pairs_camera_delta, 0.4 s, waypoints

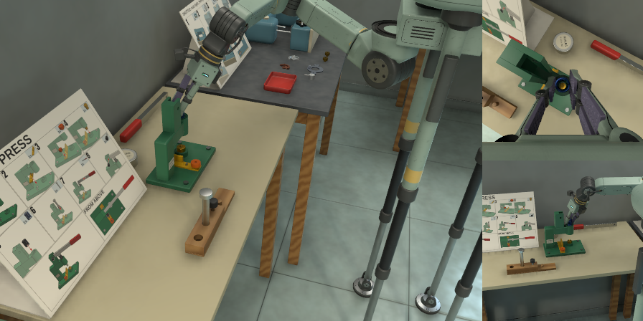R -161 -144 1286, -52 76 39, -23 -56 80, 24. Base. Camera 788, 4 -82 -57

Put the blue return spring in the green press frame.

position x=+0 y=-1 z=-1 rotation rx=+0.1 ry=+0.0 rz=-0.2 grip=+14 | base forward=+0 left=+0 turn_left=+0.0
